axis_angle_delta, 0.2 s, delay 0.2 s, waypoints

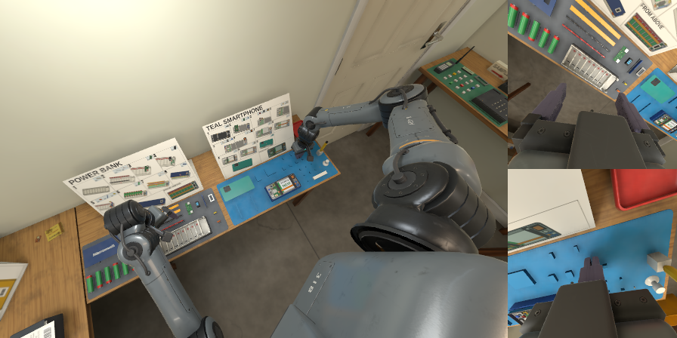R 300 -559 28, 0 0 -100, -51 -86 0, 3. L 495 87 221, 0 0 -100, 0 -100 0, 94. Base. Head -52 66. Camera 197 -47 902, 25 -32 -91, -79 -62 0

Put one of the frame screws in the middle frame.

right position: -1.4 7.6 2.6; rotation: 0.68 0.63 0.38 0.2; gripper: 0.1
left position: 0.0 -0.1 0.0
base: 0.0 0.0 0.0
head: 0.4 0.0
